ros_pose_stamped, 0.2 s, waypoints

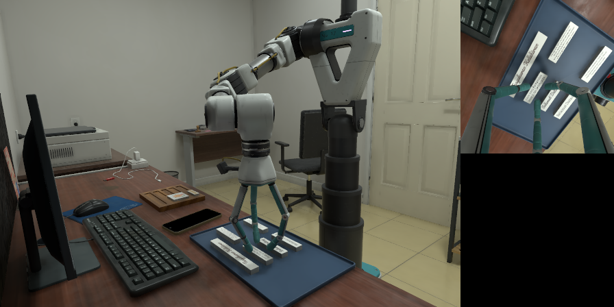R 571 102 33, 0 0 -100, -99 13 0, 36, tips 0 -24 199, 21 13 199, -21 12 199. Base. Camera 1015 524 355, -65 -74 -18, -74 67 -5
pose: {position: {x: 0.5710, y: 0.1019, z: 0.0326}, orientation: {x: -0.660, y: 0.751, z: 0.000, w: 0.001}}
gripper: {position: 0.0362}
thumb: {thumb_x: 0.0000, thumb_y: -0.0244, thumb_z: 0.1994}
index: {index_x: 0.0213, index_y: 0.0126, index_z: 0.1990}
middle: {middle_x: -0.0209, middle_y: 0.0125, middle_z: 0.1991}
base: {forward: 0.0000, left: 0.0000, turn_left: 0.000}

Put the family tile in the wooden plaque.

pose: {position: {x: 0.5713, y: 0.1024, z: 0.0215}, orientation: {x: -0.660, y: 0.751, z: 0.000, w: 0.001}}
gripper: {position: 0.0369}
thumb: {thumb_x: 0.0000, thumb_y: -0.0246, thumb_z: 0.1993}
index: {index_x: 0.0216, index_y: 0.0130, index_z: 0.1990}
middle: {middle_x: -0.0212, middle_y: 0.0128, middle_z: 0.1990}
base: {forward: 0.0000, left: -0.0002, turn_left: 0.000}
